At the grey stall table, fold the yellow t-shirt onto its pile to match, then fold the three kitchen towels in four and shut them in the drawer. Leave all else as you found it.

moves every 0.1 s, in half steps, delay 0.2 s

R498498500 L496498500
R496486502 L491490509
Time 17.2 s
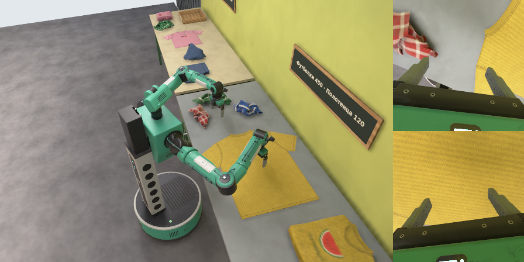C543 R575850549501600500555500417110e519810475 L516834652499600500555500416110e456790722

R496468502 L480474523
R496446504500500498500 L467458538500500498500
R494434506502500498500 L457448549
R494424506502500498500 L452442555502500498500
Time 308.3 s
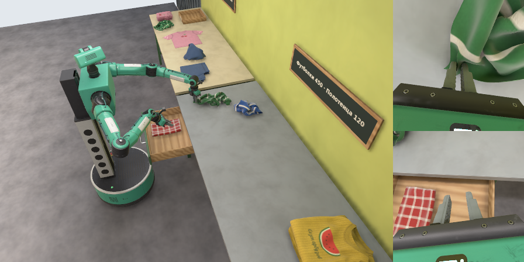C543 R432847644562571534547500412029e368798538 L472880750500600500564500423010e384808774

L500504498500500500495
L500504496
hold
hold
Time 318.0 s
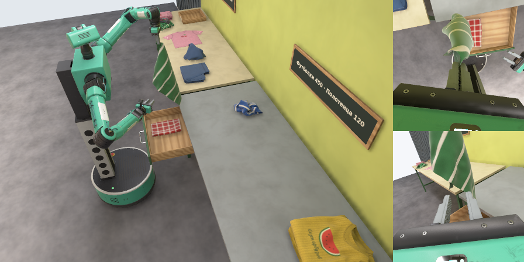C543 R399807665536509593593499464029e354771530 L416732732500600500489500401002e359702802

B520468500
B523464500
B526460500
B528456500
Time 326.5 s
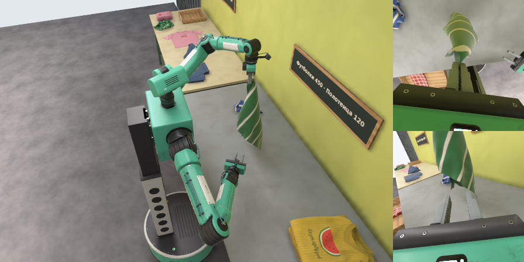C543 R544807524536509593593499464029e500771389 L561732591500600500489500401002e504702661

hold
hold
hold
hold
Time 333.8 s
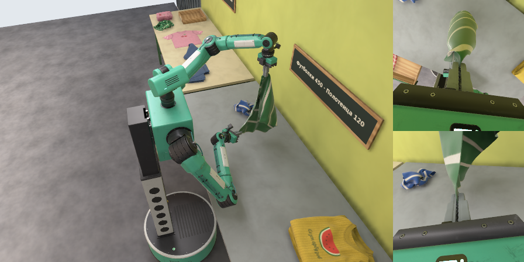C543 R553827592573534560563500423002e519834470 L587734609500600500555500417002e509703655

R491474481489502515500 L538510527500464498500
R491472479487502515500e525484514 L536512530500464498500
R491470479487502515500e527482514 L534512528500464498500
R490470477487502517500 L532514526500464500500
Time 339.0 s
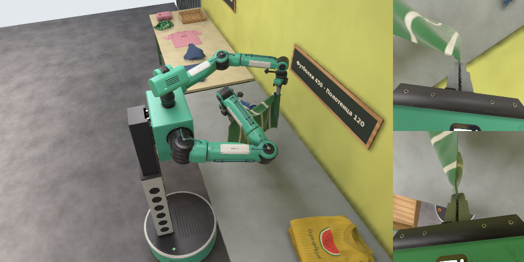C543 R534778566520596517562501422002e566762484 L615782630500600500557500582002e523725649

R477530480502500498500e502476470 L496530498502490500500
R479528481e502472472 L498530498502490500500
R479528483e500472476 L498528498500492500500
R485516489500500500500e499482486 L496516500500494500500
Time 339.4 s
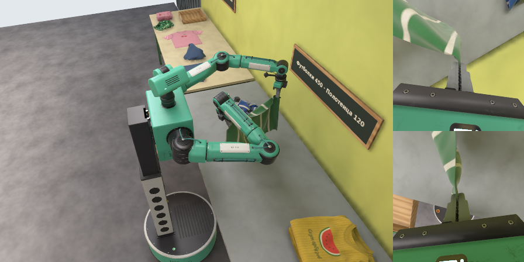C543 R530784562523596518562499422002e567756479 L615789630500600500550500586002e523727650

L496504500
hold
hold
hold
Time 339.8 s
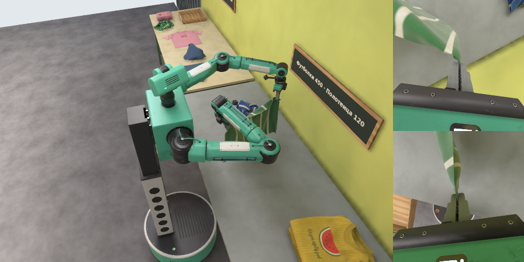C543 R528787560523596517562499422002e567752476 L615792630500600500547500588002e524728650

hold
R498500498
hold
hold
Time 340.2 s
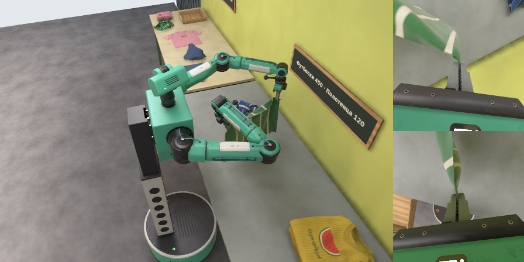C543 R528787560523596517562499422002e567752476 L615792630500600500547500588002e524729650

hold
hold
hold
hold
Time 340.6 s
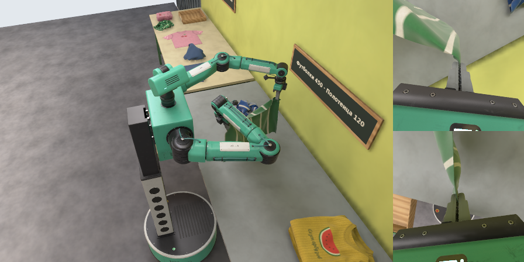C543 R528788560523596517562499422002e567752476 L615792630500600500547500588002e524728650

hold
hold
hold
hold
hold
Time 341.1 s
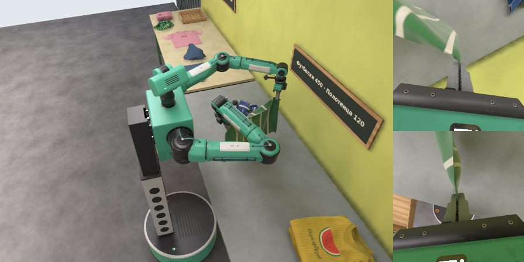C543 R528788560523596517562499422002e567752476 L615792630500600500547500588002e524728650

R490512503 L494512506
R485528509500502502500 L491526513498502500500
R477542516498502506500 L485540521
R473546520495500508500 L482544525
R470550524495500508500 L476548530
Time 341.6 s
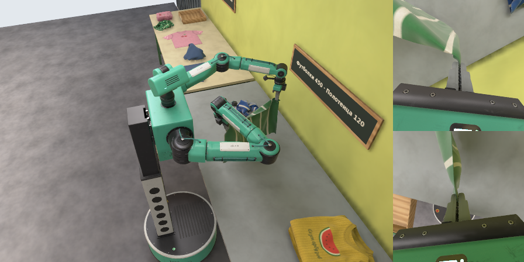C543 R527790561522596517562500422002e567754478 L615795631500600500548500588002e523730651

R466550528495500508500 L470548534500498500500
R462550535493500509500 L465548538
R461546539493500509500 L461544541500498500500e476512534
R459544543493500509500 L459544543500496500500e476514534
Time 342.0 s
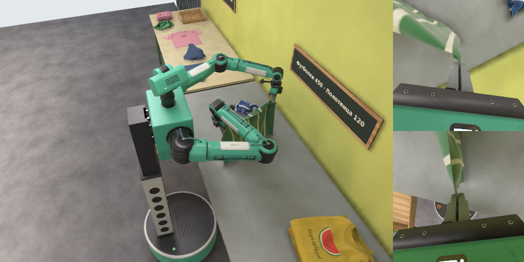C543 R522801566517598514562500421002e566761486 L611805637500600500548500588002e520734658

R459544543493500509500 L459542543e476518534
R459542545495500508500 L459544543500496500500
R459544543497500508500 L459544543
R461544541496500506500 L461544541500496500500
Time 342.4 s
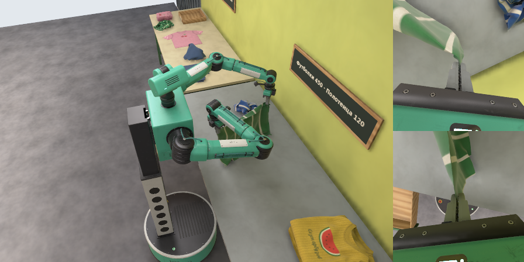C543 R514811576510599508562499421002e564768499 L603815647500600500546500589002e514737667

R461546541496500506500 L463542539
R463544541496500504500 L463544539
R463544539496500504500e477522546 L461544541502498500500
R463544541498500504500 L461544541502496500500
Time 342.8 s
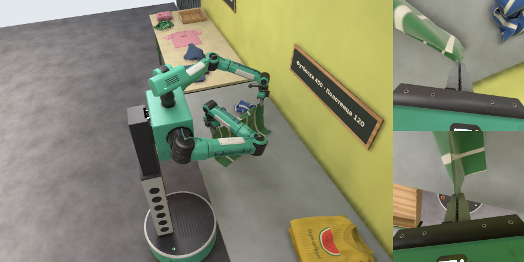C543 R506820585505600504562500421002e560775510 L595824656500600499544501590002e507741674

R463542541498500504500 L463542539e477518520
R466540534498500504500 L466540534500498500500e483518515
R470534530 L472532530e483516513
R478526524500500502500 L478524524500498500500e491516509
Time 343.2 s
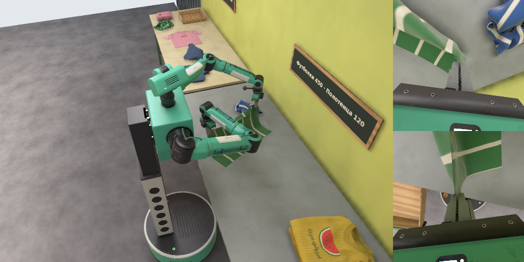C543 R499830594502600501562499421002e554780521 L588834665500600500543500590002e501744680

R481518517 L481518517e492514507
Le496510502
R494502500
hold
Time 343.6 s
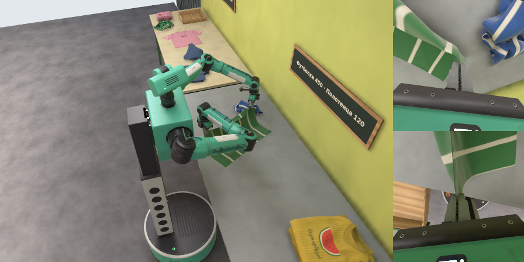C543 R494836600501600500562500421002e550784526 L583840671500600500542500591002e498747683

hold
L498498498
hold
hold
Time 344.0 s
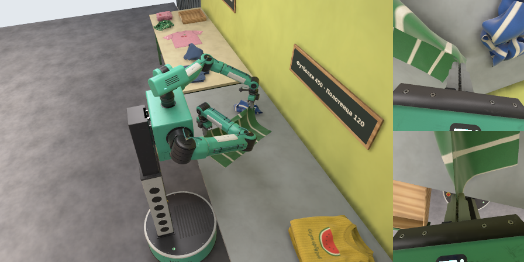C543 R493837600500600501562500421002e550784527 L583841671500600500542500591002e498747683

L500498498
hold
hold
hold
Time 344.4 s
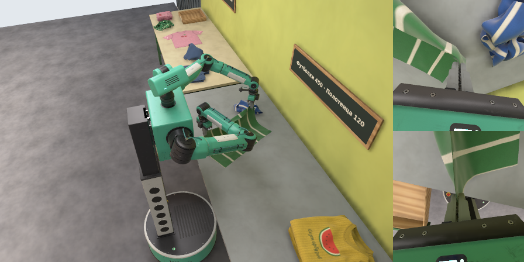C543 R493837600500600500562500421002e550784527 L583841671500600500542500591002e498747683

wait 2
R509508483504500504500 L503504490
R520518469511498509500 L511512481
R533530454517498511500 L520520471
R539536447521500513500 L526522468
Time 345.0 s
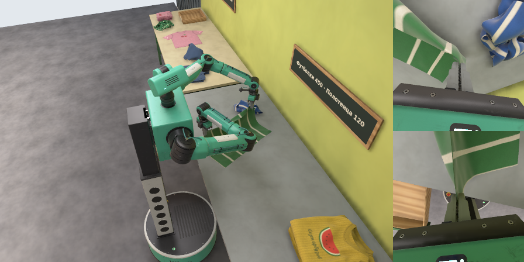C543 R494837600500600501562501421002e550784525 L583841671500600500542500591002e498747683

R540542445523500514500 L528528466500502500500
R542544445525500514500 L528532466
R542546445527500514500e507528361 L530534464500502498500e543528459
R540546445529498512500 L531536462502502498500
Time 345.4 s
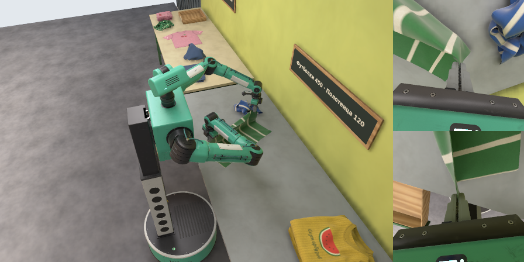C543 R502845590491598515562518423002e556791503 L588847665500600500542500591002e504751678

R541544447529498512500 L533536462502504498500
R541546449527498512500 L531538462500504500500
R541546453527498514500 L534540464500504500500
R539548455527498514500 L532542464
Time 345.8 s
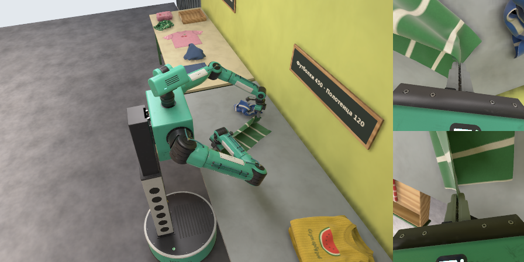C543 R511854579482592534560538430002e555797475 L595855657500600500544500590002e512757670

R533546460525498512500 L528542466500504498500
R528542466523498510500e478500437 L522538472
R520534475517498509500 L517530479
R513526483513500507500 L511522485502502500500
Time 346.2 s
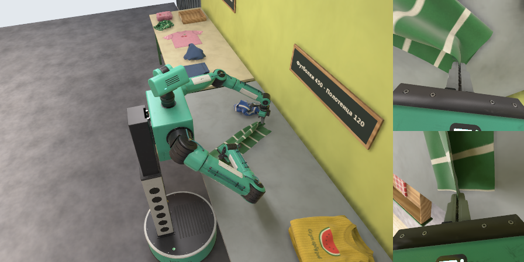C543 R519864570473582550557555439002e549800453 L602864650500600500546500589002e518766660

R505514490506500504500 L505514492
hold
hold
hold
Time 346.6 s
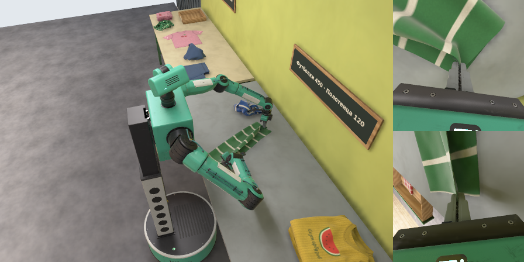C543 R522870566468576557554564446002e546800446 L605869647500600500548500588003e522771653

hold
hold
L498496500
hold
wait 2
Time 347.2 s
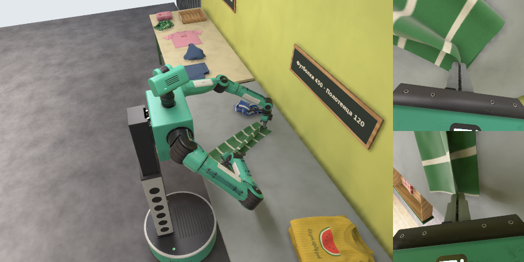C543 R522870566468576557555564445002e546800446 L605869647500600500548500588003e522771653

R498508500 L494500506
R498516500 L491504513
R500518500 L491508515
R502514500500500500510 L493506511498500500511
R500508500500500500507
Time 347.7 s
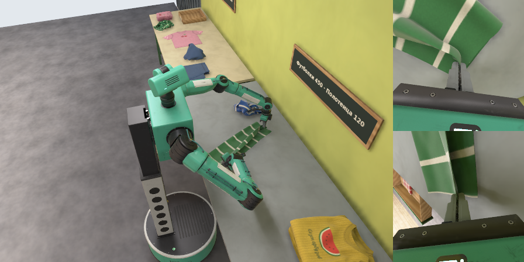C543 R522873566468576557555564445002e546801447 L604870649500600500547500588003e521771654

hold
L498498498
hold
hold
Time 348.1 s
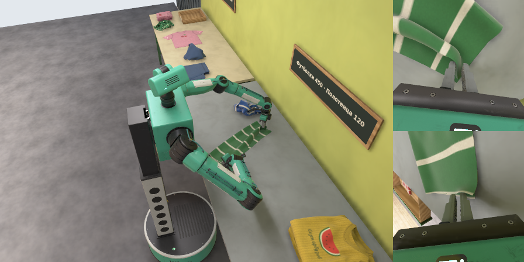C543 R523874566468576557554564445008e545802447 L604871650500600499547501588014e521773654

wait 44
R498498498500500500509 L498496498502500500517
hold
hold
R498498500 L496498500
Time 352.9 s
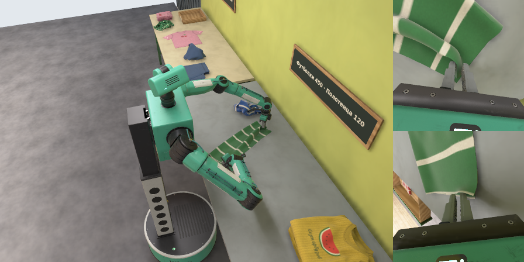C543 R523874566468576557554564445009e545802447 L604871650500600500547500588021e521773654

L496498500500500498516
R500498498
R502496496 L498494500
R509488487 L498494498
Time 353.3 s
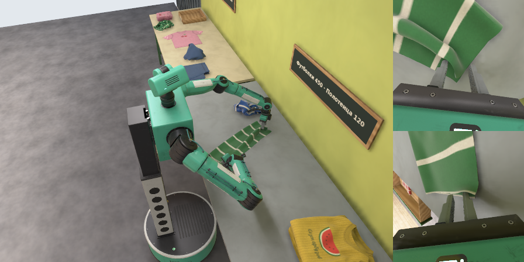C543 R523874566468576557554564445017e545802447 L604871650500600500548500588047e521772654

R516482477 L496490498
R524474466498500498500 L496478498500502500500
R528468464494500494505 L494462498500506500500e505474508
R530456468487496489500 L490444499500516500500
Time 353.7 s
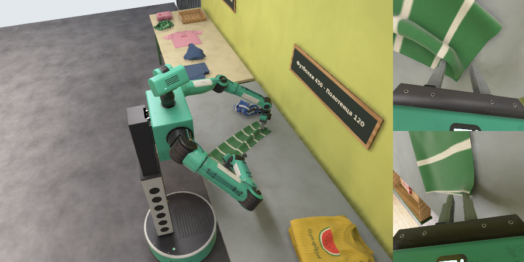C543 R525872563468576557554564445017e545800444 L604870650500600500547500588047e520772655

R528450474483492485500e530446502 L486434497500522500500
R521460487485488485500e529456512 L484450499500524500500
R512476501491488489505 L484474499500522500500
R509484507495486492500 L482486499500522502500
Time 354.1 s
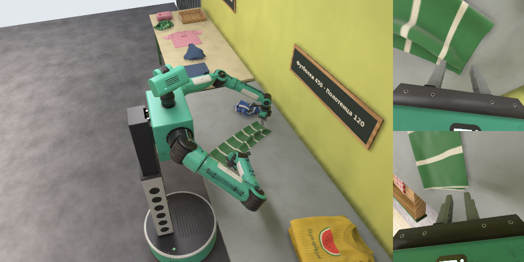C543 R531864556472582550560555442022e548791440 L603860649501600500556500583047e519763660

R513482509495482490503 L482484497500524500500
R513478509493480488500 L478482496500528500500
R513476511493480488503 L476482498500532500500
R513476511493478488500 L476480496500534500500
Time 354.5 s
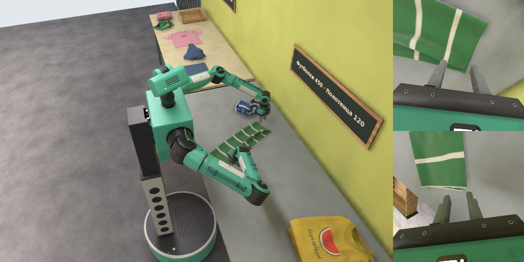C543 R534860557474586543570548446030e552787444 L600856649500600500569500572047e516759664

R515478511493478488503 L476480498500532500500
R517478511493478486500 L476480496500532500500
R517476511493478486503 L476480498500532500500e491486513
R515476513493478486500 L476480496500532500500e493484511
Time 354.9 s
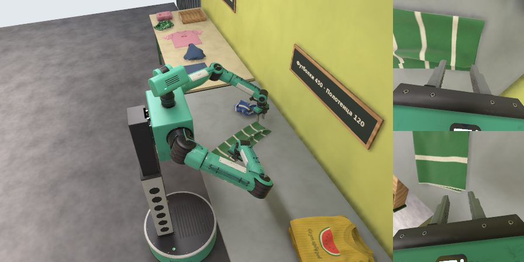C543 R537855560475591534581539456036e557782451 L595853649501600500584499555047e512756669

R515476511493480488504 L476480498500532500500
R515476511493480488500 L476480496500532502500
R517476511493480486500 L478478496500532502500
R515478511493480488500e514470533 L478482496500530500500
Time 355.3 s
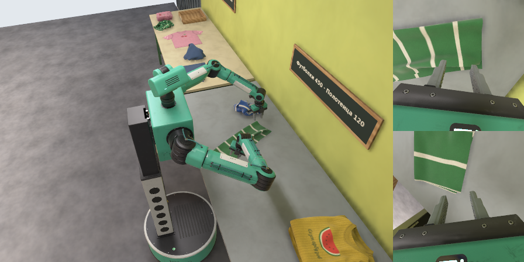C543 R541851562479594526590529467043e560777458 L590849648501600500594499534047e509753673

R513480507495482490503 L480486497500526500500
R508484505495486492500 L484488499500520500500
R506490504498492494500 L488490497500514500500
R504494502498496496500 L494492496500508500500
